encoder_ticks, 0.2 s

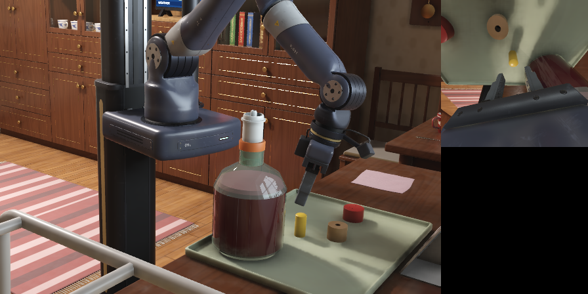R joints 0 59 68 -10 67 -31, 560 -35 96, -22 -16 -96, 59 -81 0, 46. Torso joints 516. Base. Camera 1253 -870 490, -72 64 -27, 65 76 3
2048,2718,2817,1935,2807,1694,46,516,0,0,2048

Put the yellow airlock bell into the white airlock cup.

2047,2752,2804,1934,2787,1699,46,516,0,0,2048
